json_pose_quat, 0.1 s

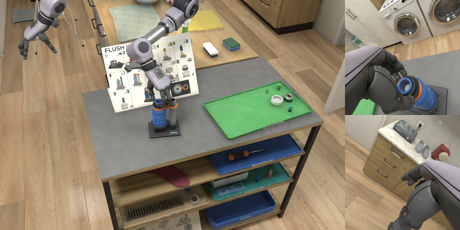R 705 -141 1159, 0 0 -100, 87 -50 0, 96, tips 15 -12 123, 26 105 124, 5 106 125, -16 106 122, -40 102 103. L 485 314 1020, 1 0 -100, 0 -100 0, 40, tips 15 -20 124, 23 -76 125, 5 -76 125, -11 -40 65, -27 -38 58. Base. Camera 1226 1050 1916, -55 -48 -68, -66 75 0
{"right": {"position": [0.705, -0.141, 1.159], "rotation": [0.000, 0.866, 0.500, 0.000], "gripper": 0.096, "thumb": [0.015, -0.012, 0.123], "index": [0.026, 0.105, 0.124], "middle": [0.005, 0.106, 0.125], "ring": [-0.016, 0.106, 0.122], "little": [-0.040, 0.102, 0.103]}, "left": {"position": [0.485, 0.314, 1.020], "rotation": [0.001, 1.000, -0.002, 0.006], "gripper": 0.040, "thumb": [0.015, -0.020, 0.124], "index": [0.023, -0.076, 0.125], "middle": [0.005, -0.076, 0.125], "ring": [-0.011, -0.040, 0.065], "little": [-0.027, -0.038, 0.058]}, "base": [0.000, 0.000, 0.000]}

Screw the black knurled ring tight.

{"right": {"position": [0.704, -0.141, 1.159], "rotation": [0.000, 0.866, 0.501, -0.001]}, "left": {"position": [0.484, 0.314, 1.019], "rotation": [0.000, 1.000, 0.019, 0.001], "gripper": 0.038, "thumb": [0.015, -0.022, 0.124], "middle": [0.005, -0.073, 0.125], "ring": [-0.011, -0.040, 0.067], "little": [-0.027, -0.038, 0.060]}}
